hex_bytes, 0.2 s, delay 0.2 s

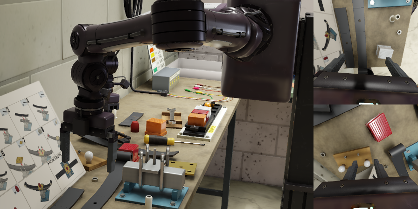R -154 497 1553, -4 99 -10, 73 -4 -69, 45. L -140 445 1145, -1 100 0, 92 1 -39, 110. Base. Camera 609, 1 25 97, 100 -5 0

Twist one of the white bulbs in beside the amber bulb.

7778108747F67F97EC97D800800800800800800000800800800
